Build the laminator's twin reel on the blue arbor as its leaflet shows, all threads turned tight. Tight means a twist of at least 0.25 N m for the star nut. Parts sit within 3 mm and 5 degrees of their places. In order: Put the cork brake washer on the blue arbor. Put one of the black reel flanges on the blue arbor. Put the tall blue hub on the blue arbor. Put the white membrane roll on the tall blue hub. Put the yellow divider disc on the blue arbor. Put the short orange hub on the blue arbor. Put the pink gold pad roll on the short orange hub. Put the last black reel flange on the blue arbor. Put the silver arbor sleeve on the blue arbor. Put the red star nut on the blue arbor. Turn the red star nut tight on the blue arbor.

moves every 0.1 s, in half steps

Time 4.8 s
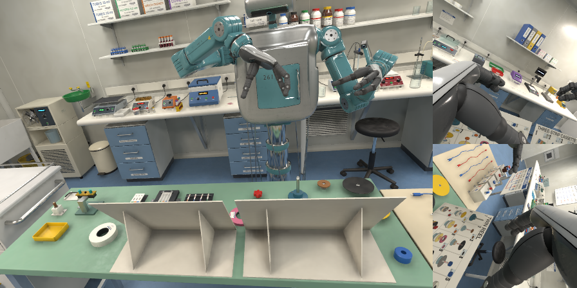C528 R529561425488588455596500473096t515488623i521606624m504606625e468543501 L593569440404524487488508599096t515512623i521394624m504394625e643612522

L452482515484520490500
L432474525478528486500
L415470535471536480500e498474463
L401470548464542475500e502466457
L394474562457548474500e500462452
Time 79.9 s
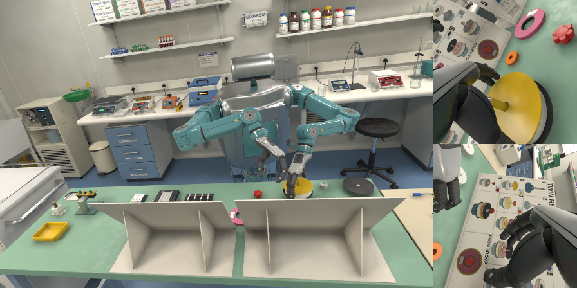C528 R531640436471589463579500439053t515513624i521581625m504581625e457612482 L563673460508599492561501579096t516525615i521380615m504381617e635634521

Lt500501499
Lm500499500
L500498500
L500496500
hold
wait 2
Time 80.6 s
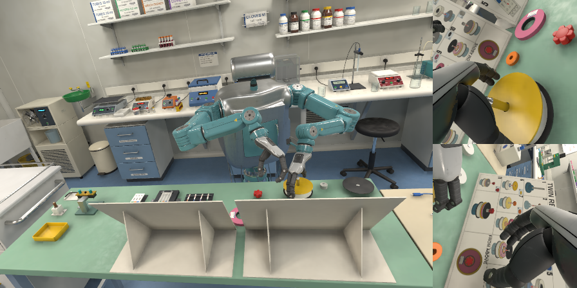C528 R531640436471589463579500439053t515513624i521581625m504581625e457612482 L563672460508599492561501579096t516526615i521380615m504380617e635634521

R498514501499498498500 L502486499499500498500
R498534501499494498500 L508470498
R495562503500488496500 L531456495495496494500t500501500
R493582503501484493500 L558452491490490487500
R493594503500482491500e460548518 L578454488487486482500e536460516
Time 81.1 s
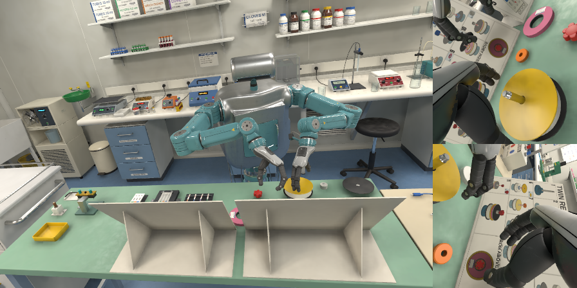C528 R531651436477589461583498445053t515513624i521581625m504581625e452620484 L569664458513599489559502581096t516526615i521380615m504380617e638629521

R495592504500482491500e465544520 L589458488488486479500
R497572503501488493500e476534515 L594462485487484477500
R498546501500492496500 L594464485487484477500
R497522499 L590464485490486478500
L584466486491486480500
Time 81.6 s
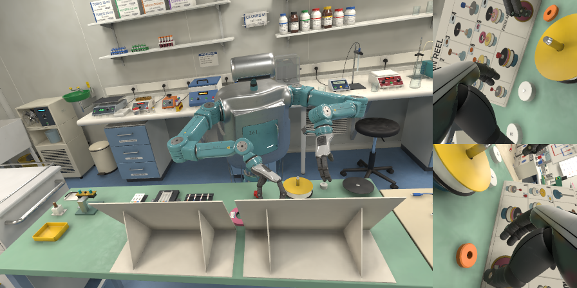C528 R530667436486590460588493453053t515513624i521581625m504581625e446627487 L594654455533592481548500588096t515527615i521380615m504380617e647621527

R500500500 L564474490492488484500
L541484494495492489500
L520492495
L505498497499500498500
L500500500499500498500
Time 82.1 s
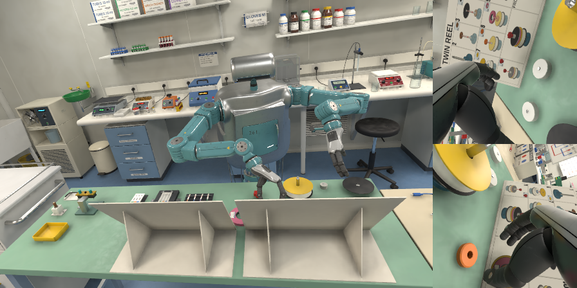C528 R530668436486590460588493453053t515513624i521581625m504581625e446627487 L604650453542589480542500591096t515527615i521380615m504380617e650619530

hold
hold
R502516499
R502534499
R504556498
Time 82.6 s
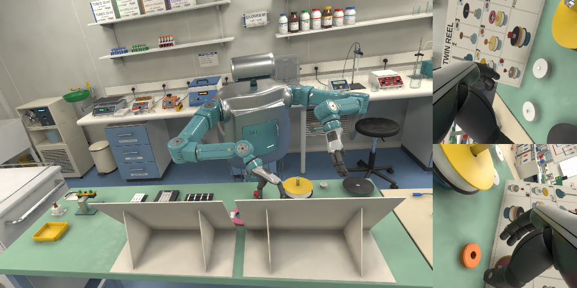C528 R530671436486590460588493453053t515513624i521581625m504581625e446629488 L604650453543588480542500591096t515527615i521380615m504380617e650619530

R504566498
R502560499
R500544500
R500524500
hold
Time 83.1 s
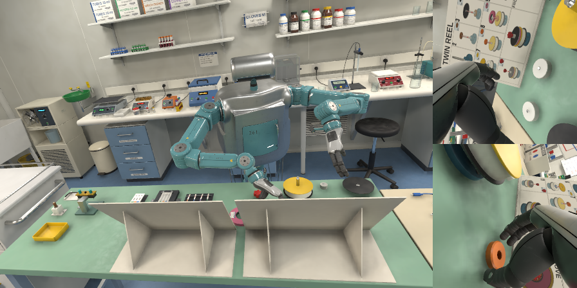C528 R531683436486590460588493453053t515513624i521581625m504581625e447635489 L604650453543588480542500591096t515527615i521380615m504380617e650619530

hold
Rt500503500i500497500m500497500
Rt500506500i500495500m500495500
Ri500495500
Ri500495500m500495500
Rt500504500i500495500m500495500
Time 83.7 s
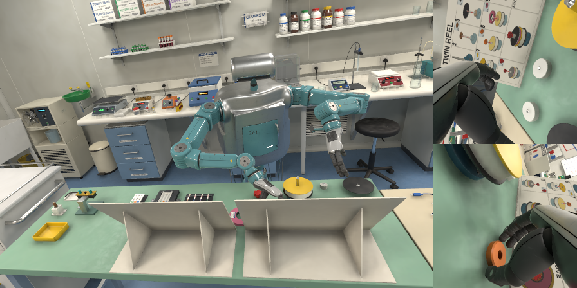C528 R531684436486590460588493453043t515517624i521576625m504576625e447636489 L604650453543588480542500591096t515527615i521380615m504380617e650619530

Ri500495500m500495500
Rt500504500i500495500m500495500
Rt500499500i501500500m500495500
Ri500501500m500495500
Rm500495500
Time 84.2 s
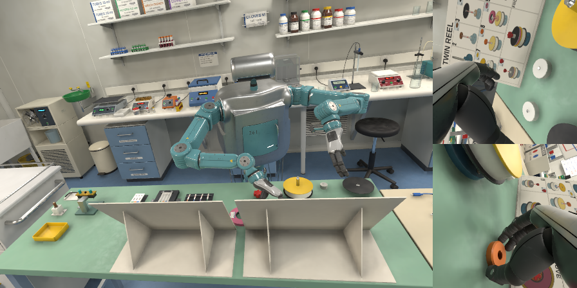C528 R531684436486590460588493453038t515518624i521573626m504569625e447636489 L604650453543588480542500591096t515527615i521380615m504380617e650619530

Rt501503500i500497500m500501500
Rt501508499i500494499m500500499
R500498500t500506499i500496499
R500488500
R500474500i500496499
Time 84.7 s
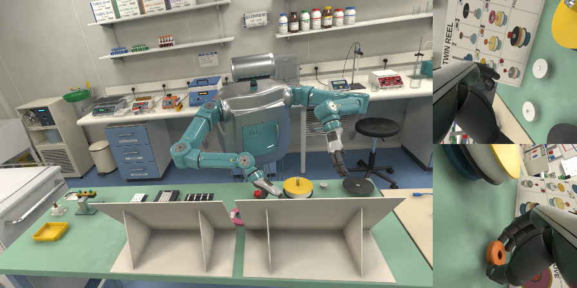C528 R531683436486590460588493453036t515519624i521572625m504568625e447635489 L604650453543588480542500591096t515527615i521380615m504380617e650619530

R500454500t501506500m500499500
R502440499
R500446500t501504500i499497500e499468494
R500462500i499496500
R500480500t500505499i499495499
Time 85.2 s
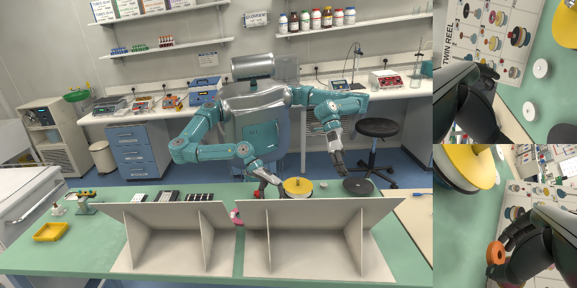C528 R531670436486590460588493453036t515519624i521572626m504568625e447629487 L604650453543588480542500591096t515527615i521380615m504380617e650619530

Rt500506499i500494499m501498500
Rt500507499
Rt500508499i500494499m500497500
Rm500497499
R500492500
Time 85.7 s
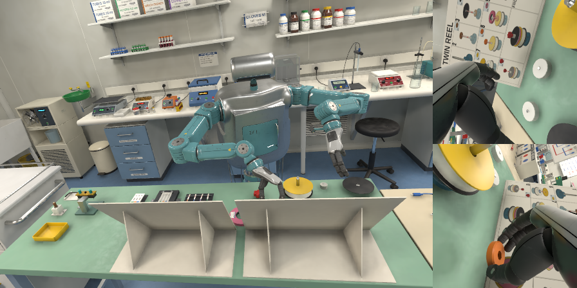C528 R531670436486590460588493453035t514519624i521571625m504567625e447628487 L604650453543588480542500591096t515527615i521380615m504380617e650619530

R500476500
R507454506500498500500t501508499
R518434516498492501500t501509499
R538436531496482502500
R562458548496470502500
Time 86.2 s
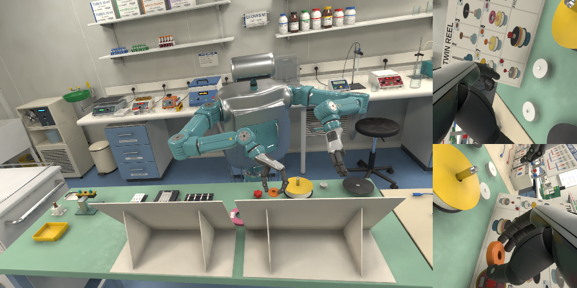C528 R537657441489590457592493462035t515519624i521571625m504568625e449623486 L604650453543588480542500591096t515527615i521380615m504380617e650619530

R576480560495462503500i499494499e535488484
R579486562494462501500e539490484
R579488562494462501500t501510499e539492484
R579486561494462501500i500493499
R566492551496468500500
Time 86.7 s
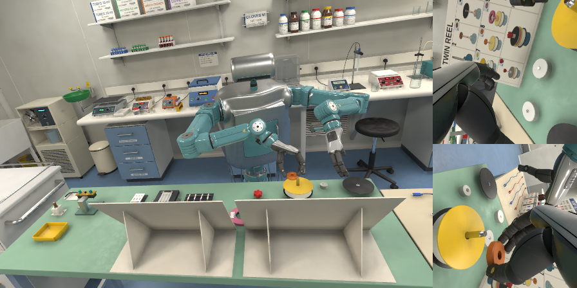C528 R556653455502587451599493493035t515520625i521571626m504568625e459621482 L604650453543588480542500591096t515527615i521380615m504380617e650619529

R542502534497478499500t502510498
R521506517499488498500m500496499
R508506507
R501502502
hold
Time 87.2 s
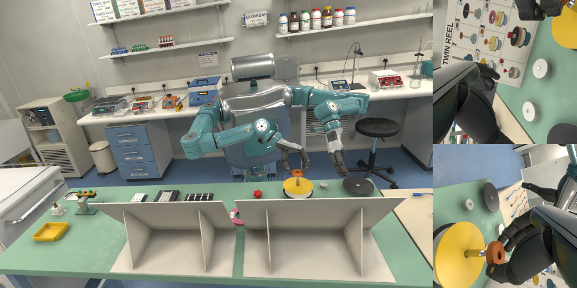C528 R562654460508586450600492503035t516520624i522571626m504567625e463622481 L604650453543588480542500591096t515527615i521380615m504380617e650619529

Rt500511498i499492498
hold
hold
R503506501
R505512502503500501500
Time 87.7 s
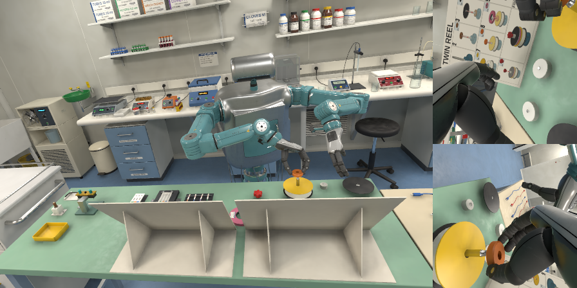C528 R562654460508587451600492503034t515520624i521571625m504567625e463622481 L604650453543588480542500591096t515527615i521380615m504380617e650619530

R504518500
R502518499
R500522500
R500526500
R500532500
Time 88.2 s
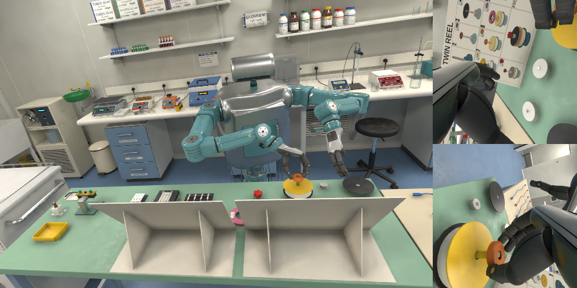C528 R563660460508587451600493503034t515520624i521571625m504567625e463625481 L604650453543588480542500591096t515527615i521380615m504380617e650619530

R500536500
R500536500
R500528500t501508499i500494499m500497499
R500516500t500503500i500498500m500499500
Rt500499500i500501500m500501500
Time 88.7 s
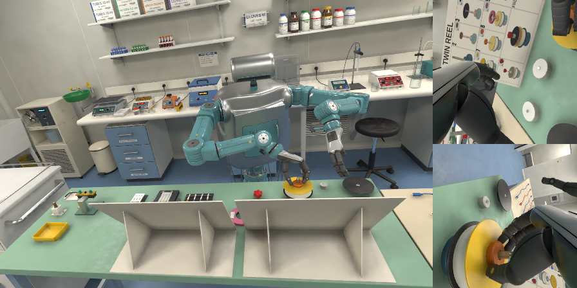C528 R563667461508587451600493503035t515519625i521571626m504567625e463630482 L604650453543588480542500591096t515527615i521380615m504380617e650619530

R499500498t500499500i500501500m500502500
Rt500498500i500502500m500503500
Rt500498500i500502500m500503500
Rt500494500i500506500m500507500
Rt500493500i500508500m500511500
Rt500496500i500506500
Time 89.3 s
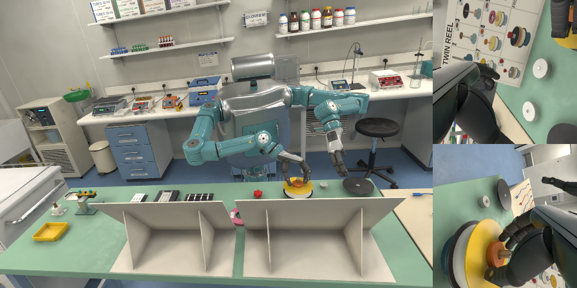C528 R563667460508587451600493503048t515513625i521578626m504575626e463630482 L604650453543588480542500591096t515527615i521380615m504380617e650619530

hold
hold
Rt501501500
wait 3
R500498500
hold
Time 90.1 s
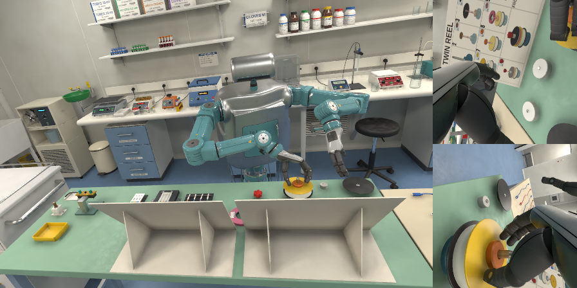C528 R563667460508587451600493503053t515513625i521581626m504581626e463630482 L604650453543588480542500591096t515527615i521380615m504380617e650619530

R500498500
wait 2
R500482500t500495500i500506500m501506500
R497464499502500499500t500489500i500511500m501511500
R480448494504504500500t500484500i500516500m500516500
R456444485509510500500t500482499i500514500m500517500e467458504
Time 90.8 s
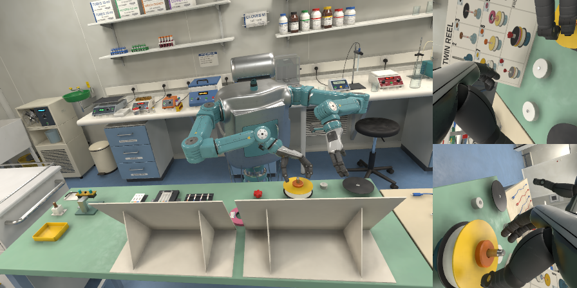C528 R562662460508587452600492503067t515506625i521588626m504588626e462626482 L604650453543588480542500591096t515527615i521380615m504380617e650619530

R427464476513518500500t500482497i500517497m500518498
R407494470518522501500t500485496i500514496m500515497
R396512466521524502500i500510496
R394514465521524502500
R394516465522524499500
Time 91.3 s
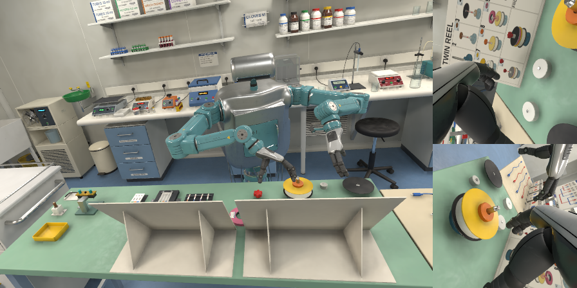C528 R537658452499594466598494482096t515483621i522610622m504611623e444622488 L604650453543588480542500591096t515527615i521380615m504380617e650619530

R394516465523524498500
R396514465523524498500e441492540
R396516465522524496500
R398518465522524494500
R407524470522522494500
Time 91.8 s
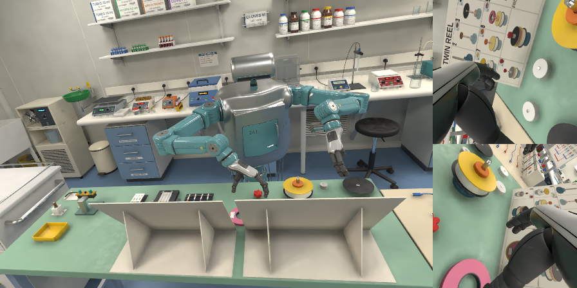C528 R512661445497599484593497463096t515483621i522611621m504611623e429622498 L604650453543588480542500591096t515527615i521380615m504380617e650619530

R440530479516516497500
R473532490510510498500
R492522497
hold
hold
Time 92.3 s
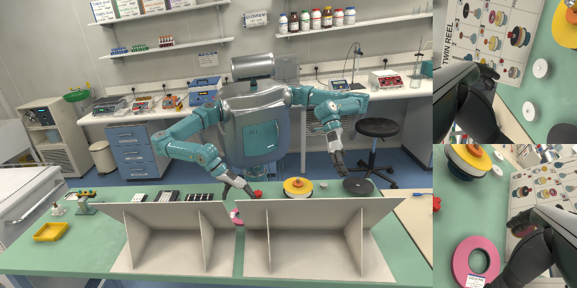C528 R501668441499600495588498453096t515483621i522611621m504611623e426624501 L604650453543588480542500591096t515527615i521380615m504380617e650619530

hold
hold
hold
R502500499
hold
R502500499
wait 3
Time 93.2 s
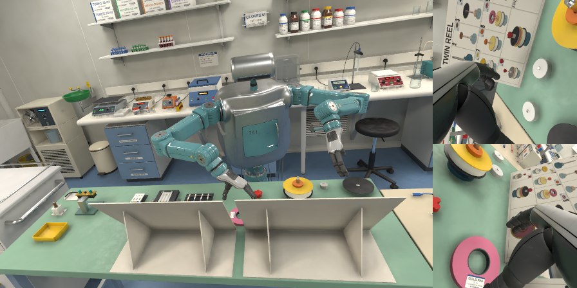C528 R502668441499600495588499453096t515483621i522611621m504611623e427624501 L604650453543588480542500591096t515527615i521380615m504380617e650619530

R500516500
R503536501
R503556501
R502566499
R500560500
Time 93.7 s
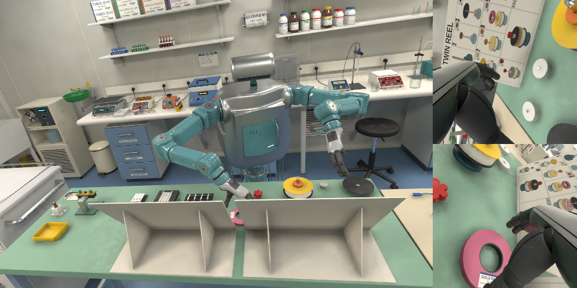C528 R502680441499600495588499453096t515483621i522611621m504611623e427627501 L604650453543588480542500591096t515527615i521380615m504380617e650619530

R500544500
R501522502
hold
R500500500
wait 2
Rt500507503i500495503m500494502
hold
